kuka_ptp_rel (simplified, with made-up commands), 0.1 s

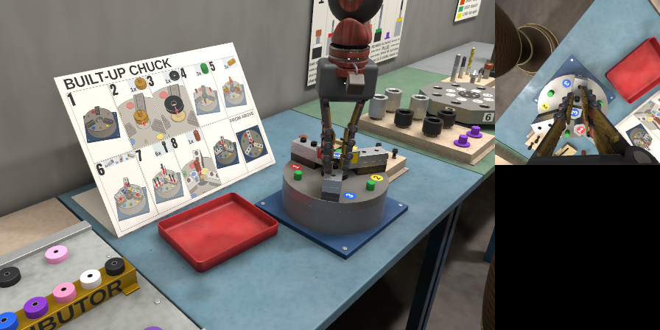R joints -36 3 37 104 0 35 68, 409 276 152, 0 0 -100, 53 85 0, 17. Torso joints 205. Camera -93 780 507, 75 -47 -47, -53 -85 1

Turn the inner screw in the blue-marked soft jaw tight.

PTP_REL {A1 0.16, A2 0.19, A3 -0.06, A4 -0.15, A5 -0.08, A6 0.26, A7 -10.55}
GRIP(8.8)
